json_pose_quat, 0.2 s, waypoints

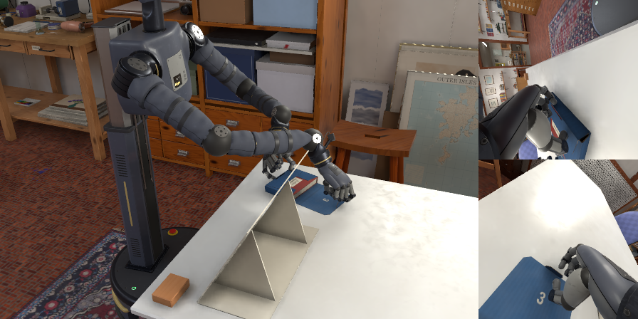R 699 -121 766, -5 2 -100, 93 -35 -5, 12, tips 17 28 106, 17 66 107, 6 43 74, -10 40 66, -21 39 60. L 491 -8 772, 58 -37 -72, 66 73 16, 38, tips 13 -10 114, 15 -84 116, 6 -43 74, -10 -40 66, -21 -40 60. Base. Camera 830 -1519 1666, -28 84 -47, 96 29 -4
{"right": {"position": [0.699, -0.121, 0.766], "rotation": [0.021, -0.822, -0.569, 0.013], "gripper": 0.012, "thumb": [0.017, 0.028, 0.106], "index": [0.017, 0.066, 0.107], "middle": [0.006, 0.043, 0.074], "ring": [-0.010, 0.040, 0.066], "little": [-0.021, 0.039, 0.060]}, "left": {"position": [0.491, -0.008, 0.772], "rotation": [0.368, 0.361, 0.854, -0.063], "gripper": 0.038, "thumb": [0.013, -0.010, 0.114], "index": [0.015, -0.084, 0.116], "middle": [0.006, -0.043, 0.074], "ring": [-0.010, -0.040, 0.066], "little": [-0.021, -0.040, 0.060]}, "base": [0.000, 0.000, 0.000]}

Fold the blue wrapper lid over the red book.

{"right": {"position": [0.700, -0.121, 0.765], "rotation": [0.015, -0.822, -0.569, 0.010], "thumb": [0.017, 0.028, 0.107], "middle": [0.006, 0.043, 0.075], "ring": [-0.009, 0.040, 0.066]}, "left": {"position": [0.491, -0.008, 0.763], "rotation": [0.361, 0.358, 0.858, -0.068], "gripper": 0.034, "thumb": [0.022, -0.014, 0.114], "index": [0.014, -0.084, 0.116], "middle": [0.006, -0.044, 0.074], "little": [-0.021, -0.039, 0.060]}}
